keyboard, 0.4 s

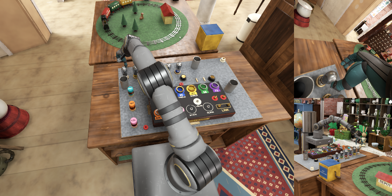R -142 585 636, 0 100 0, -63 0 78, 52, tips 13 7 105, 18 71 106, 3 72 105. Base. Head -9 56. Camera 725, 0 83 56, 100 0 0

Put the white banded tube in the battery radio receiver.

> x29 thumb 0 8 -2 index 0 -7 -1 middle 0 -5 0
